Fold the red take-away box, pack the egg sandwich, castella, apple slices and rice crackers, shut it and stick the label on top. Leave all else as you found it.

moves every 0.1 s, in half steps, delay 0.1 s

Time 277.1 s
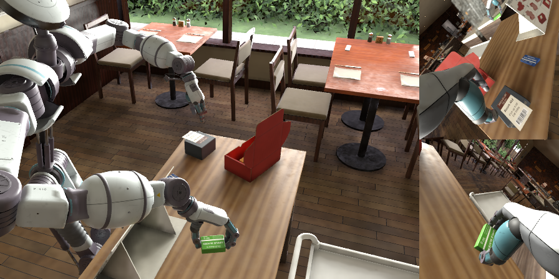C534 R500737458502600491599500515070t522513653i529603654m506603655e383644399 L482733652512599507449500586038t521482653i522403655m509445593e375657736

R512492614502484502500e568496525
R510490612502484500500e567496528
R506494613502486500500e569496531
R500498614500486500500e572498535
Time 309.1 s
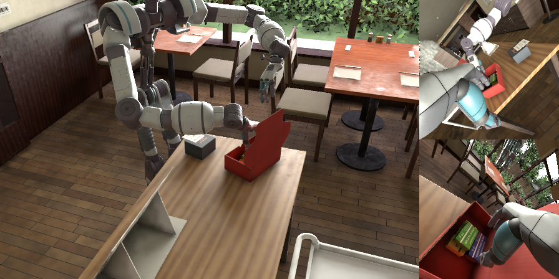C534 R548753613528595488564491576076t521510653i530606655m506606655e409707610 L573728690510596475554516583088t521494653i530386655m506387654e562665832

R458440462509490490500t500509500i500495500m500495500e457482478 L502486429481532499500t500490500i500510500m500511500
R459444453508490488500t500502500i500495500m500495500 L503486425481532499500t500491500i500511500m500511500
R458446448507490490500t500502500i500496500m500496500 L503486413484530499500t500493500i500511500m500505500e517536410
R460446449508490491500t500499500i500498500m500498500 L502488405486526500500t500499500i500505500m500505500e518532399
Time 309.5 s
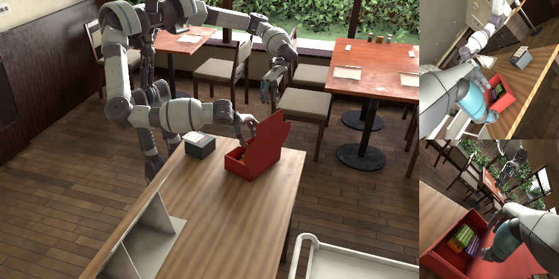C534 R540740607535593495558482580055t521521653i530596655m506597655e400704605 L573725675503592461571526566061t521481653i530399655m506401655e565674818

R461446447509492490500t500505500i500497500m500498500 L503490399488520499500t500498500i500504500e514528394
R460450449507492490500t500501500i500499500m500499500 L504498397493512500500m500502500e509524393
R460446449507490490500t500502500i500498500m500498500 L505496395t501489498i500508499m500504499
R462448453507490490500t500499500i500501500m500500499 L504498401t500500499i500501500m500501500
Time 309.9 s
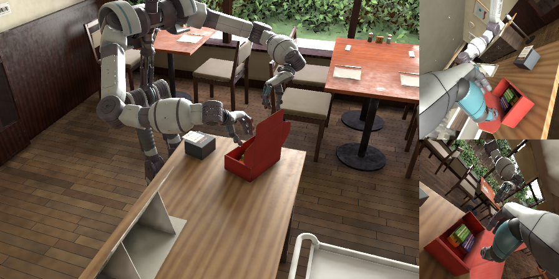C534 R532729597542591502551474582049t522523653i530593655m506593655e394701603 L573723654496589454580531552052t521478653i530406655m506406654e568680797

R475472469 L501500438t500502500i500498500
Ri500501500m500501500 L501502477
R502498501
hold
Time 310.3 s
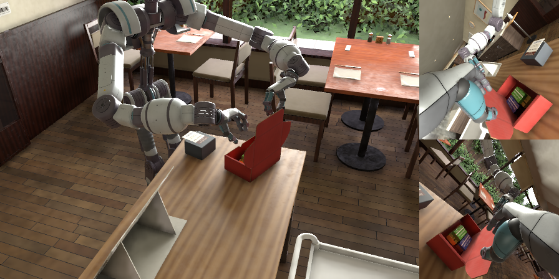C534 R526722590546588507546469583050t521523653i530593655m506593654e391699601 L573723640496589454580531552049t521477653i530407655m506407654e568682783

hold
L498500499
L498502496
R499502497
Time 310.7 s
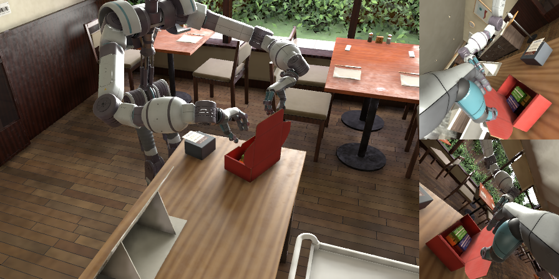C534 R527722591546589507546470583051t521523653i530593655m506594654e392699601 L574723641496588454580531552050t521477653i530407655m506407654e568682783

hold
hold
L500500500
hold
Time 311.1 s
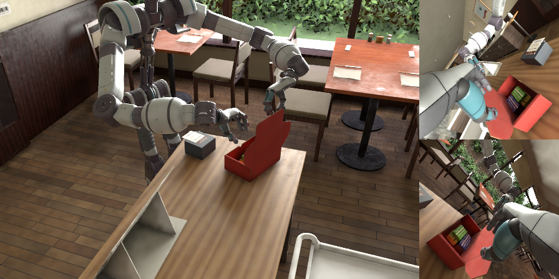C534 R527722590546589507546470583051t521523653i530593655m506594654e392699601 L574723641496588454580531552050t521477653i530407655m506407654e568682783

R503498495499492497500 L504498498498508499500
R509494487498478496500 L515492496495522497500
R517490482497468493500 L524488492493532496500
R519492479496466492500 L529490493493534496500
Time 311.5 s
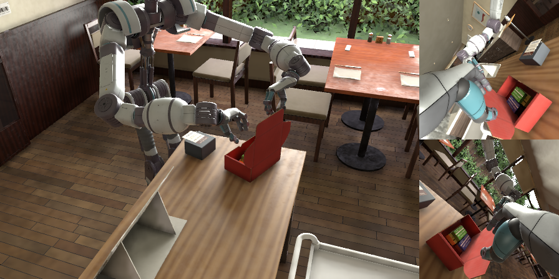C534 R527721589547588509540470587051t521523653i530593655m506594654e395698601 L574722640494588452583531546050t521477653i530407655m506407654e568682780

R523494477494466494500 L529492488494534494500e500486432
R524494475494464494500 L530494484494534494500e499480422
R526494472494464494500 L532494478494536494500e494476409
R528502469494464494500 L534504475494536494500e487476395
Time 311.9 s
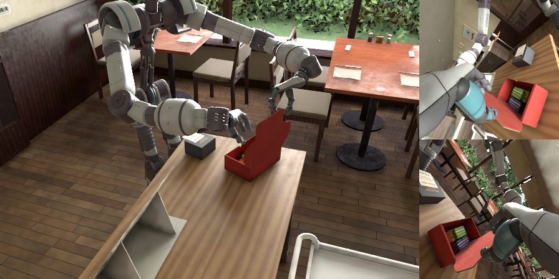C534 R532719585549585519515471594051t521523653i530593655m506594654e411693602 L580720638485585450593529522050t521477653i530407655m506407654e568680767

R528516476495474497500 L525518473496526495500
R523540491 L512540479
R511564505498500503500 L498564489503500499500
R506568509499504502500 L491568492503496499500
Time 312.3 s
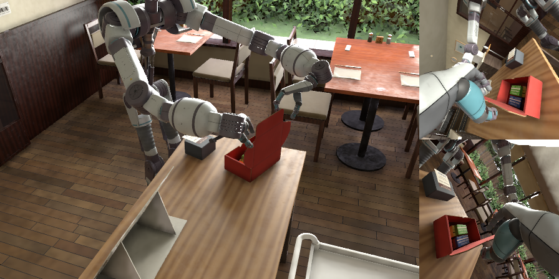C534 R537723581548584526497472596051t521522653i530593655m506594654e428685605 L585724633478584451596528504050t521477653i530407655m506407654e565678750

R506546506499512502500 L491548492501488498500
R503526507499524504500e454530493 L492524494504476501500e505516542
R499508509500532507500 L492506502506468502500
R498498511503534507500 L489496502506466502500
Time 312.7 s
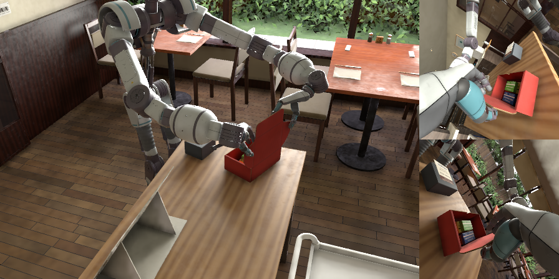C534 R538734582548585522506472596051t521522653i530593655m506594654e425691606 L583735632482585451595528513050t521477653i530407655m506407654e563684752

R497496512504532505500 L488496504505468503500
R497500512504530505500 L488500504504470505500
R498500511502526504500 L491500503504474505500
R496500509503524502500t500501500 L491498503504476505500
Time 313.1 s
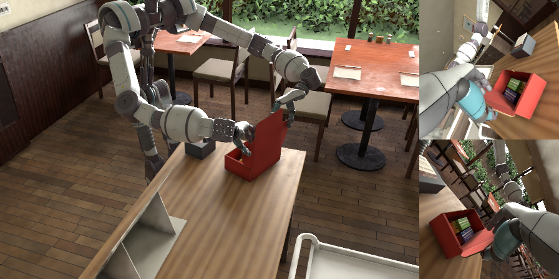C534 R538733584547587512529472592051t521522653i530593655m506594654e413697605 L582734632492587452589528535051t521478653i530407655m506407654e565686763

R496498509505526503500m500499500 L489498502504476505500e505498542
R498498511507526504500 L486498503504474505500e505496542
R499498512505526503500t502502500 L486498503504474505500e505496539
R498500513505526503500 L487500501504474505500e504496537
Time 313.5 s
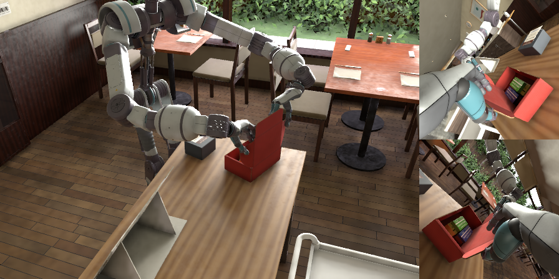C534 R537733586546589506545471584052t520521653i530593655m506593654e405700604 L580734633497589454581529551052t520478653i530407655m506407654e566686771

R498500513507526504500t503503500m499500500 L487500498503474507500t502498500
R501500513507524504500 L487498498503476507500
R503500514505522503500t504503501 L488498497503478507500t502497500
R503500514505522503500m499502501e473500497 L488500497503478507500t503497500
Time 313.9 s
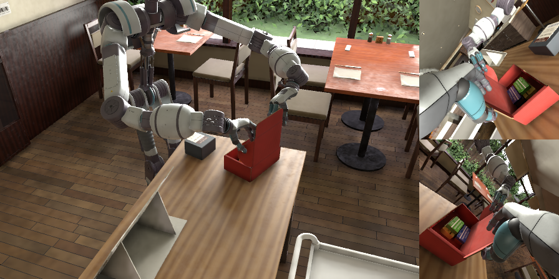C534 R537733588543590502560469574050t520522653i530593655m506592654e398703604 L577734633501590457569531566052t520479653i530407655m506407654e567685778

R503500517507524504500 L484500494503476507500t503496500m500499500
R505500521509528504500t504503500 L480500491504472508500m499498500
R512502525509528504500m500503501 L475500488503472509500
R513500523508526503500 L476498486502474508500t503496500
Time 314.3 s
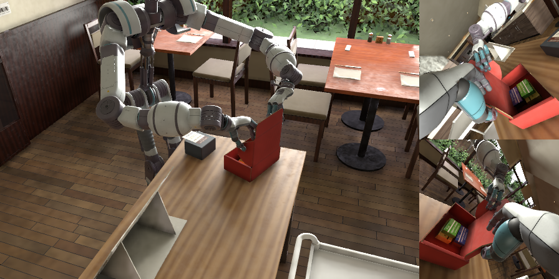C534 R538733591541591499573468561050t520523654i530593655m506592654e393703604 L575734632504591460555531577051t521478653i530407655m506407654e568683781

R513500523t501503499i500496500m500497500 L478500485t501499500i500503500m500503500e506484499
R510500521501502498500t500502499i500495500m500494500 L479500488499498502500t501500500i500505500m501504500
R506502516499494497500i500495500 L484502492498506499500m501504500
R502502508499490497500t500501500i500495500m500494500 L491504499498510499500i500505500m500504500
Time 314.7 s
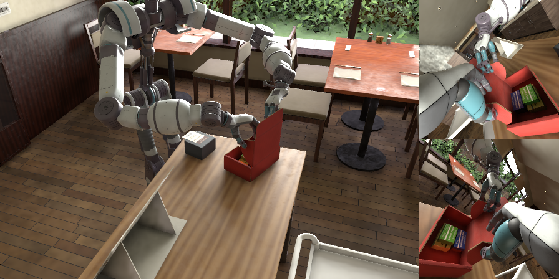C534 R540733596539592498579467552047t521522653i530590655m506590655e391704604 L570733629505592461545533583050t521479653i530409655m506409654e569680782

R498500503499488497500i500495500m500494500 L498502503497512498500t501499500i500505500m500504500
R496502499499490497500i500495500m500494500 L499502504497512498500i500505500m500504500
R496504499498492499500i500495500m500494500 L499502504498508499500i500505500m500504500
R496504499500492500500i500495500m500494500 L501504503499506502500i500505500m500504500
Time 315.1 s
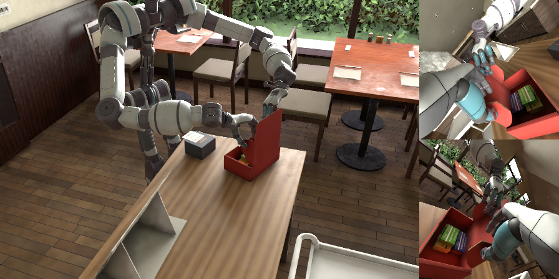C534 R540733597541591500575466557041t521521654i530584655m506582655e392705605 L569734629504591459552533579045t521480653i530416655m506414654e568682781

R497502501501494498500i500495500m500494500 L502504504499506502500i500505500m500504500
R498504499501494498500i500495500m500494500 L502504504499506502500i500505500m500504500
R498504499501496498500i500495500m500494500 L502502501497504501500i500505500m500504500
R498502496504498498500t501501500i500495500m500494500 L502502501498502503500i500505500m500504500
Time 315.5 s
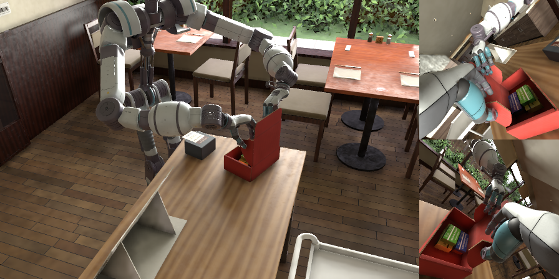C534 R539734597542591502571466561034t521522653i530577655m506574655e393705605 L569734630501591458555534576039t521480653i530422655m506419654e568684781

Ri500494500m500494500 L502504504498502503500i500505500m500504500
R498502496504498498500i500494500m500494500 L503502502498500503500i500505500m500504500
R499502497506500499500i500494500 L503502502498500506500i500505500m500504500
R499504497506502499500i500494500 L503502502498498506500i500505500m500504500
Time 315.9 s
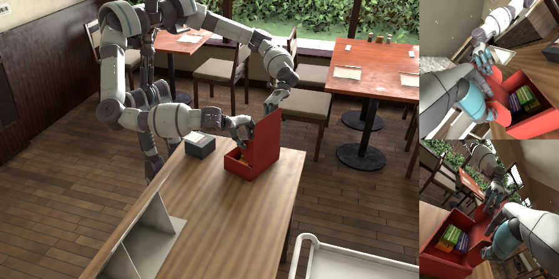C534 R538734596543590504570463561027t521522654i530570655m506567655e393706606 L569735631499590457556536575033t521480653i530428655m506424654e567686781

R499502497508504498500t500508499i500498499m500499499 L503504502497496508500i500506500m500504500
R498502496509508497500t501512498i500498498m500498498 L503504502497492508500m500504500
R498502496508508498500t501515498i500497498m500497498 L502502501497494508500m500504500
Lm500504500
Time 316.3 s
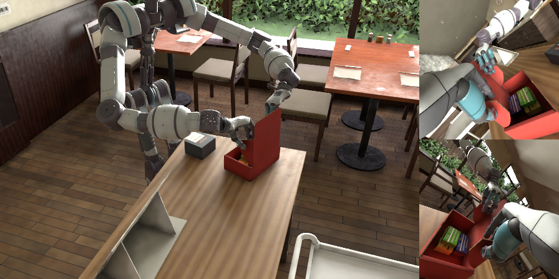C534 R538734596544589508572459557019t521526653i530565654m506564654e392707606 L570735631496589455551540576027t521480653i530435655m506429654e566688783

Rt501510499i500496499m500497500 Lm500505500
Rt501508499i500497499m500497500 L500502500t501491500i500502500m500499500
Rt501507499i500497500m500497500 Lt501487499i500504498m500499499
Rt501507499i500497500m500497500 Lt501485498i500507497m500500499
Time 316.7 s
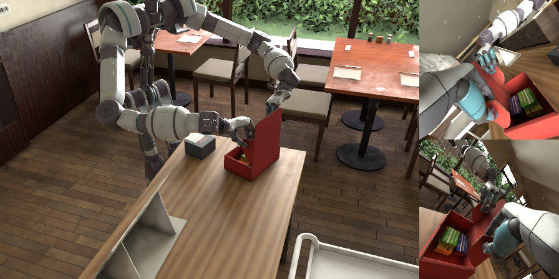C534 R538735595545589509572458555005t521535652i530561652m506560653e391708607 L570735631495589455550542576024t521479654i530436655m506434654e566688783

Ri500497500 Lt501488498
Rt501507499i500497500 Lt501489498i500504499m500504499
Ri500497500 Lt501491499i500503500m500503500
Rt500508499i500496499m501498499 Li500503500m500503500
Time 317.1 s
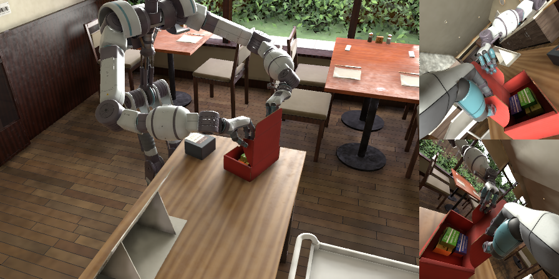C534 R538734595545589509572458555002t522537652i530559653m506559654e391708607 L570735631495589454550542576009t521468652i530443652m506434653e566688783

Ri499495498 Lt500493499m500503500
Rt501509498 Lt501492499m500503500
Lt501491499i499502499m500503500
R499502502498498496500t502513497i500494498m500496498 L496500499498498499500t501488497i499505498m500503499
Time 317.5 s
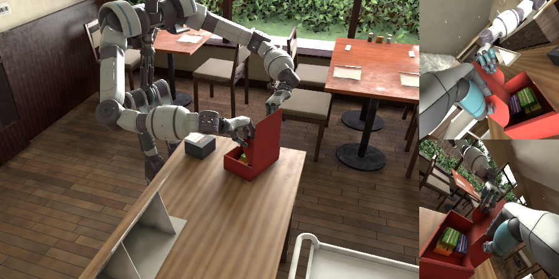C534 R538734595544589509573459555002t521537653i529558653m506559654e391708607 L570735631495589455550542576004t521466653i530444653m506438653e566688783

R494504506496498492500t502515496i500492497m500496497 L485504504494496494500t501485496i499507497m500503498
R489508512491498489500t502516496i500491496 L476506508490496491500t501484496m500504499e500500529
R487510515489498488500i499490496 L474508509487498487500t502484496e497506529
R486512517487498484500 L476508508486500486500i500507497e493514529
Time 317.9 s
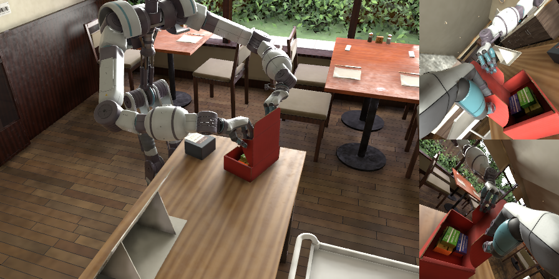C534 R537735596548588506570458557001t521537653i530558653m506558653e389709607 L568736632499588452550542576002t521464653i529444653m506441653e566688786

R483514518486500481500m500497499e457522514 L478512512484500484500m500501499e488520533
R484514516490500483500 L481512511485500487500
R492508509494498491500
R501504503498498496500 L496502499497502498500
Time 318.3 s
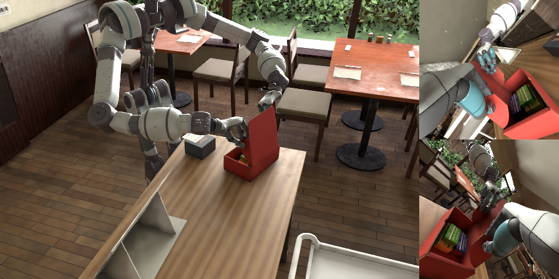C534 R534737599556583497566457561001t521537653i529558653m506558653e381713610 L565738634509582444554543572002t521465653i530443653m506442653e564690793

hold
hold
hold
hold
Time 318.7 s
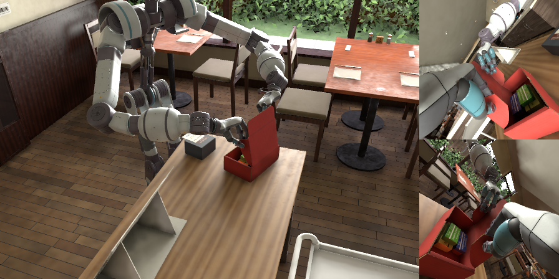C534 R534737599557582496566457562001t521537653i529558653m506558653e380713610 L565738634510582443555543572002t521464653i530443653m506442653e564691793

R492512512493498488500 L487510505490502491500
R482524519484498477500 L478520514479502481500
R475534527477500470500 L470530523473502475500
R475532527475500469500 L469530520473500472500
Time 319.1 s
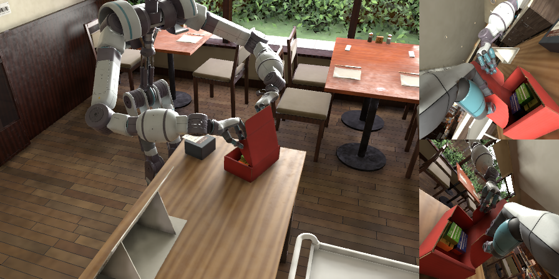C534 R532739600562578492562456565001t520537653i529558653m506558653e376716612 L563740636515578439558544569002t521464653i530443653m506442652e562694797

R478534526475498469500 L472532517471500471500i499509496m501501500
R482538524475498469500 L476536515471502471500e433594539
R483542522475498469500 L477540516471502471500e417606533
R485542519472500469500 L479540513471502471500e401616525
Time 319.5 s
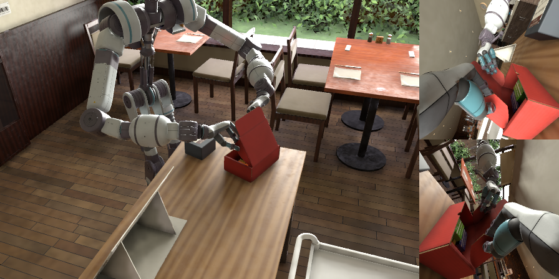C534 R528745604577561480553457573001t521537653i529558653m506557653e366727623 L558746640529561426567543561002t521464653i531443653m506442653e553707806

R487542515472500469500 L482540509471500471500
R488546514472500469500t504517495m500499499 L484544509472500469500
R491546513475498469500e510566596 L487544508472500469500
R493542510477498473500e517554586 L490540508475500473500
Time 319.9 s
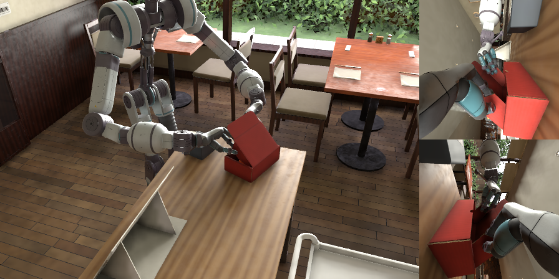C534 R525752607587539470545462581001t521537653i529558653m506557653e363740641 L555753642539539417575538554002t521464653i531443653m507442653e532730810

R498526506487500484500 L493526503484500484500
R502510504494500494500 Lt503483496
hold
hold
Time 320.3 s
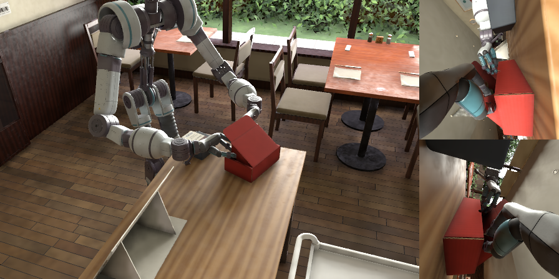C534 R524757608591525466541465584001t521537653i529558653m506558653e365747652 L554758643544525413579535550002t522464653i531444653m507442653e515743808

hold
L498502499
Rt502513497i500493497m500499500
R500500500t501504499i500498499m500499500
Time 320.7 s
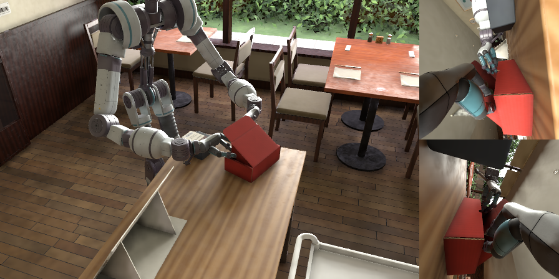C534 R524757608591525466541466584001t521537653i529558653m506557653e365747652 L555758643544525414579535550001t521464653i531443653m507442653e514743808

Rt501500500i500501500m500501500
R498498496t500501500
R497498493t501501500m500502500
R494496494i500504501m500502500
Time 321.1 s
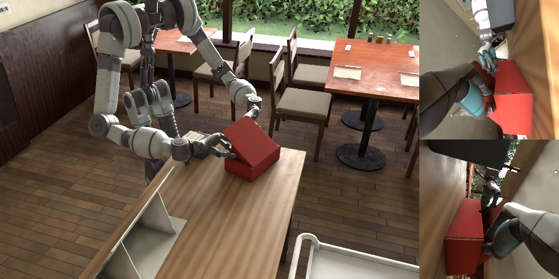C534 R523757608591525466541466585004t520532653i529556653m506558653e364747652 L555758643544525414579535550001t521464653i531444653m507441654e514743808

R489492498t501502499i500506502 Lt504484496i498509496
R469480510t501499499i500508501m500505500
R446468524t500503499i500515503
R427462530499500502500t500500499i500511500m500507500e414480502
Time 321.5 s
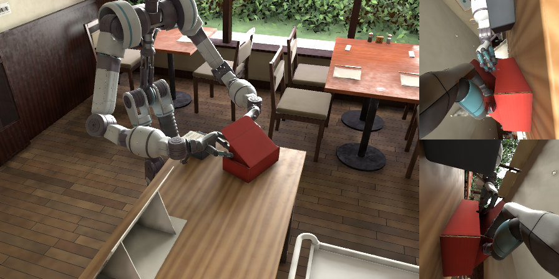C534 R519754609591525467541465585010t522531653i529561654m506562653e361747652 L555758643543525413579535550001t521463653i531445652m506440654e514743807

R421456531499500504500t500498499i500513500m500513501e406466490
R414448527499498512500t500493500i500513500m500516501e395442466
R414444524499498519500t500498501i501507501m500509501e391418443
R431444524504504522500t500497501i501505501m500506501e402400424
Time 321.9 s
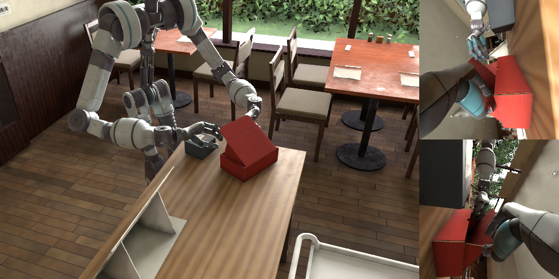C534 R502745615589531466543468585030t522528652i529578654m506577654e342739649 L554758643543525413580534549000t521463653i531445652m506439654e514743807

R454450525514512522500t500495501i500506500m500507501 Lt505485496i498506497m500505498
R483460522518516517500t500491500i500509500m500510500
R503472517519516511500t500490500i500511500m500511500 L500500500
R516480516520516509500t500489500i500511500m500511500e510482475
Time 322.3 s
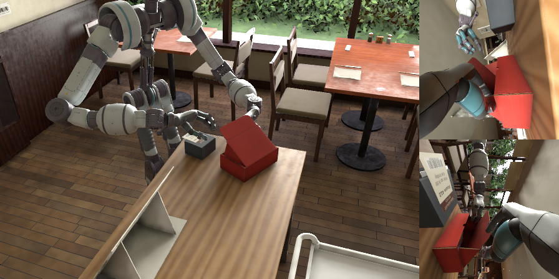C534 R494736619581546462555468577045t521521653i530586655m506587654e326718632 L554758643543525413580534549000t521463653i529444652m506439655e514743807

R522480517522516507500t500489500i500511500m500510500e525544527
R524482518523520508500t500490500i500510500m500510500e537578556
R525482517525522510500t500494500m500506500e551590568
R529478515527526511500t500498500e568598577
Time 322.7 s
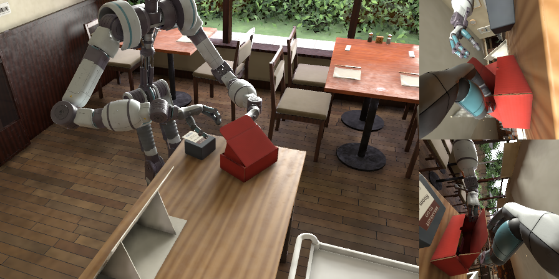C534 R498733622573556460566460564072t521508653i530600655m506600655e330722634 L554758643543525413580534549000t521462653i529444652m506439655e514743807

R532478514528526512500t500501500e583600585
R533476515528528512500t500503500e592588581
R532476517528528512500t500503500e598574573
R532478517527528511500t500503500e602562564
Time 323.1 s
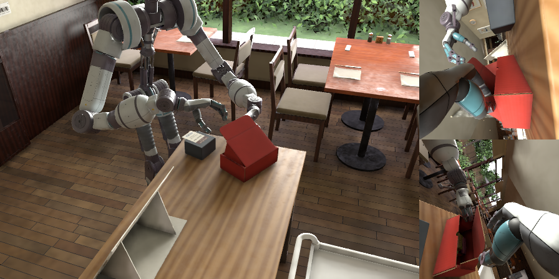C534 R504729625560569461579455542072t521509653i530602655m506601655e346741650 L554758643543525413580534549000t521462653i529444652m506439655e514743807

R533480515527526511500t500503500e606552554 Lt506486496m500506496
R537480513528526512500t500503500e610540545
R543480512528526512500t500503500e614528538
R547482510528526512500e615520534
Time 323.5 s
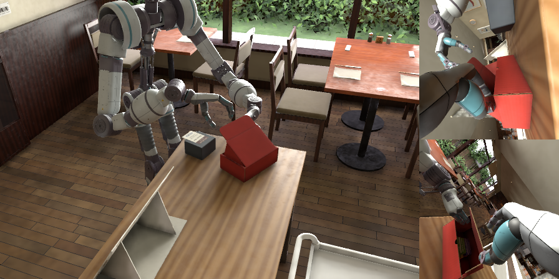C534 R510725628548581466588455517069t521512653i530602655m506602655e367752661 L554758643543525413580534549000t521462652i529444652m505439654e515743807

R552486506528526512500e616512525
R560488500529524510500e601496493
R572490493528524509500e586478459
R579494486529524507500e577466439 Li500506498
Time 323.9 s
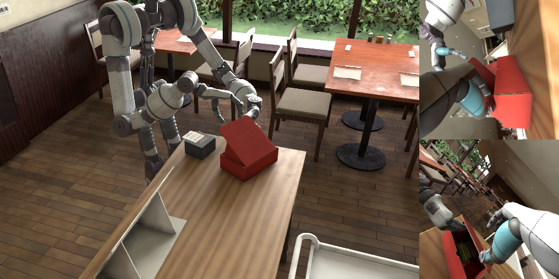C534 R521723629536590477592461491068t521514653i530602655m506602655e389754665 L554758643543525413580534549000t521462652i529444652m505439654e514743807

R582498485529524507500e574460437
R584502487532524507500e573456438
R563514492524520504500e542464449
R527538503513512502500e498488477
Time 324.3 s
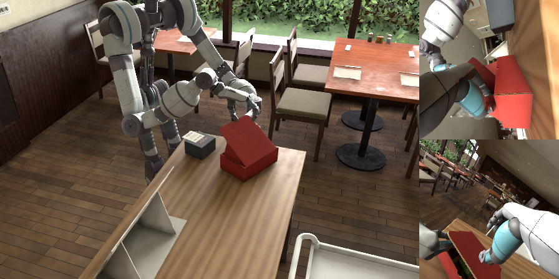C534 R538723627528596491590471468068t521514653i530602655m506602655e406746652 L554758643543525413580534550000t521462652i529444653m505439654e514743807

R500540507504504501500
R494522506
hold
hold
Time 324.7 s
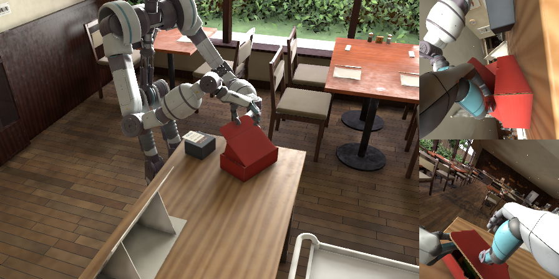C534 R539729628527596494589472464068t521514653i530602655m506602655e405745650 L554758643543525413580534550000t521462652i529444653m505439654e515743807

hold
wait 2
R502500501
hold
hold
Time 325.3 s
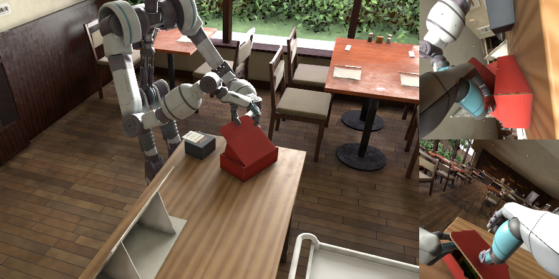C534 R539729628527596494589472464068t521514653i530602655m506602655e405745650 L554758643543525413580534550000t521462652i529444653m505439654e515743807

hold
R490498501501510498500 L502500501t503491498i500504498m501505497
R481498499501520498500 L503500502t501497499i500501499m500502499
R484502502500516500500 L505498503t500501500i500499500m500499500
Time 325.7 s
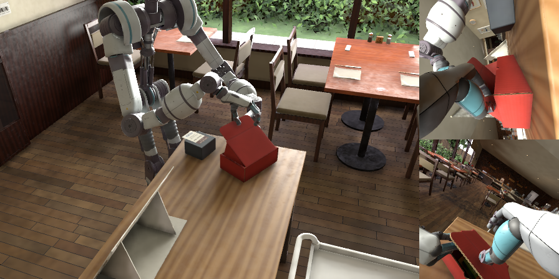C534 R539729628527596493588472462068t521514653i530602655m506602655e405746651 L554758643543525413580534550000t521462652i529444653m505439654e515743807

R493502503 L506496506
L506494506t501500500i500499501
L501492513t501500500m500501499
L489480534t501503500i500498500m500498499
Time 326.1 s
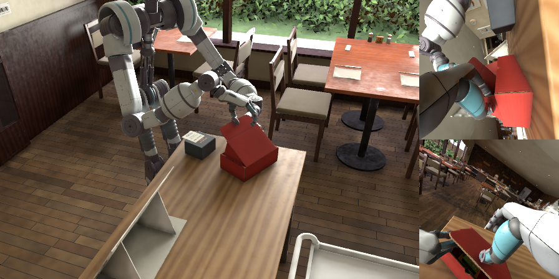C534 R536729628527596491585472456067t522515653i530602655m506602655e404747654 L555758644543525413580534549005t521464652i529442653m505436655e515743808

L476470556t500502500i500499500m500499499
L474464571502502501500t500504500i500494500m500495499
L484464578503504502500t500506500i500485501m500487499
L519470583510508507500t500509500i500479501m501481499e541438578
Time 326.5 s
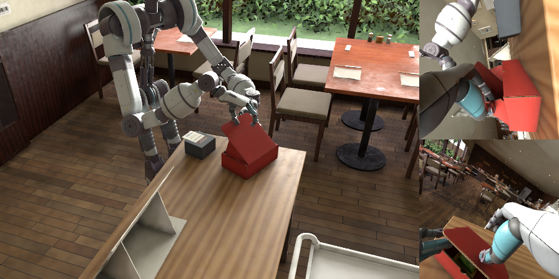C534 R536729628527596492585472456067t522515653i530602655m506602655e404747654 L551752654543526413580535549010t521466652i529440653m505433654e515739819

L553480582517512514500t500510501i501480501m501484501e569418566
L577482561525514520500t500509501i501485501m500490501
L578488531530512523500t500504501
L574490494532508524500t500501500i500496500e586436466
